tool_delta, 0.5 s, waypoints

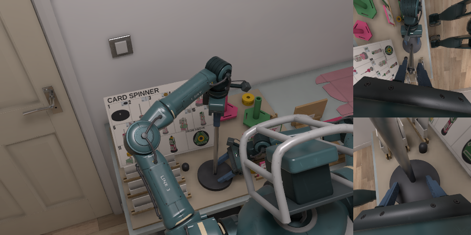R 96 1158 799, -72 69 -8, -11 0 99, 70. L 81 858 797, 1 100 0, -15 1 -99, 26. Base. Camera 1202, -4 73 69, 100 6 0

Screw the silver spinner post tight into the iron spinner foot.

R496500503500499500500 L500499500500500373500
